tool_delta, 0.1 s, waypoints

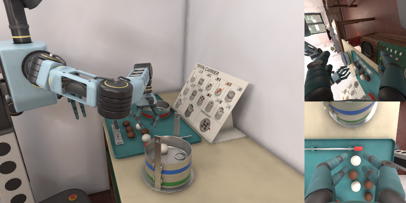R -24 425 784, 6 98 -21, -95 -1 -32, 32, tips 18 -24 131, 19 24 131, -19 24 131, -19 -24 131. L -372 416 945, 38 42 -82, -1 89 45, 112, tips 19 66 131, 19 -66 131, -19 -66 131, -19 66 131. Base. Camera 523, 0 38 93, 100 1 0

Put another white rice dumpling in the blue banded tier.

R475502524500504500499i500500500m500500500r500501500 L500500500500500500500m500500500 B500500500
